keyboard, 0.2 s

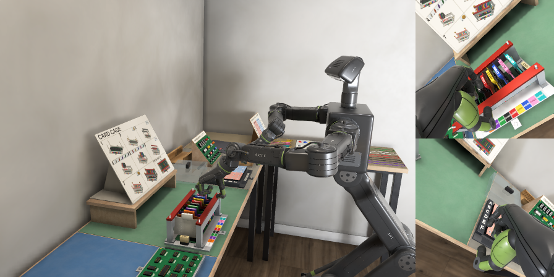R 216 569 1633, 0 100 -1, -95 0 30, 26, tips 16 19 106, 16 75 107, 6 44 75, -10 41 66, -21 39 60. L 21 569 1252, 2 100 -1, 94 -3 -35, 24, tips 16 -20 107, 16 -75 107, 6 -43 74, -10 -40 66, -21 -39 60. Base. Camera 702, 0 26 97, 100 -2 0

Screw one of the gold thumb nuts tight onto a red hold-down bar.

L> d15 r5 w16 e2
